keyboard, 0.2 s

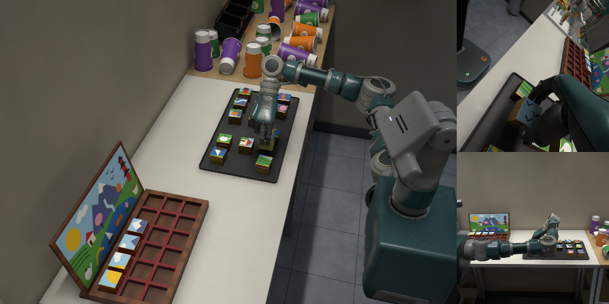R 127 945 1158, -1 100 0, -26 -1 -97, 42, tips 15 18 124, 24 75 126, 7 75 125, -10 40 62, -21 39 56. Base. Camera 1032, 0 66 75, 100 0 0

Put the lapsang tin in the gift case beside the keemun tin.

> a33 r23 s26 e8 x15
